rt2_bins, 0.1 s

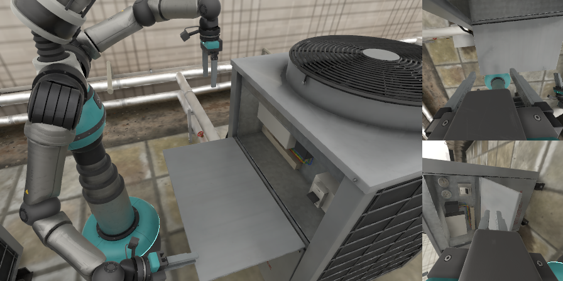R 258 -428 723, 90 11 -43, -43 1 -90, 14. L 462 27 1043, 0 0 -100, 0 -100 0, 80. Camera 198 -753 1422, 26 73 -63, 95 -32 1

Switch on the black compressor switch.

0 146 131 132 126 128 124 255 128 128 128 128 128 128 0
